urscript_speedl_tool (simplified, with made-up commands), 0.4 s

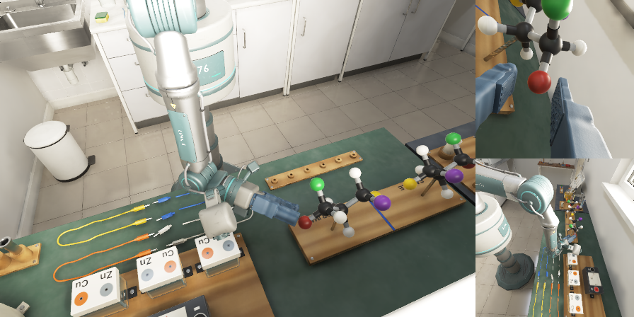R 103 544 318, 90 12 -43, -24 -67 -70, 44. Base. Camera 683, -3 73 68, 100 4 0

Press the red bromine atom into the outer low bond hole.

speedl(in_tool([0.081, 0.007, -0.139, 0.00, 0.00, 0.00]), a=5)
rq_move(129)
set_base([0.000, 0.000, 0.000])
